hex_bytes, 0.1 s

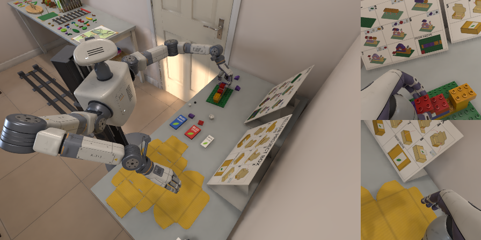R -81 800 311, 0 100 0, 97 0 -23, 96, tips 15 -12 123, 21 106 124, 4 106 125, -13 107 122, -28 104 102. L 265 844 975, -18 93 -32, -88 -1 48, 26, tips 15 -26 124, 23 -66 125, 6 -66 125, -10 -42 56, -22 -41 52. Base. Camera 930, -2 78 63, 100 2 0

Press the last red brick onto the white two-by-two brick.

800800800800800800000800800800800800800800800800800800800800800800802809801800800800E39800800800800800800800800800800800800800800800800800800
